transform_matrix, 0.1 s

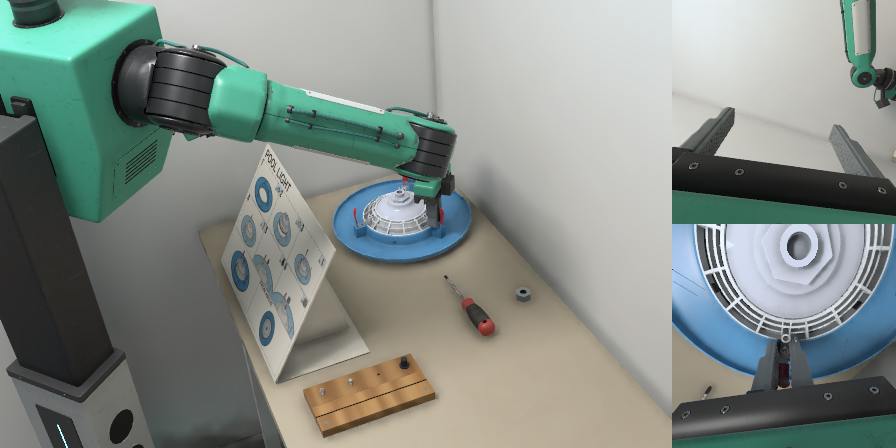R 606 -404 49, 0 0 -100, 100 7 0, 13. L 412 -59 407, 57 -78 27, 14 -23 -96, 110. Base. Camera -864 -1083 1202, 69 44 -58, 47 -88 -10
right matrix: -0.066 0.998 -0.004 0.606 0.998 0.066 -0.002 -0.404 -0.001 -0.004 -1.000 0.049; gripper: 0.013
left matrix: -0.809 0.141 0.571 0.412 -0.588 -0.226 -0.777 -0.059 0.019 -0.964 0.265 0.407; gripper: 0.110
base: 0.000 0.000 0.000

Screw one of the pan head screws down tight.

right matrix: -0.269 0.963 -0.005 0.605 0.963 0.269 -0.001 -0.405 0.000 -0.005 -1.000 0.047
left matrix: -0.809 0.140 0.571 0.412 -0.588 -0.225 -0.777 -0.059 0.020 -0.964 0.265 0.407
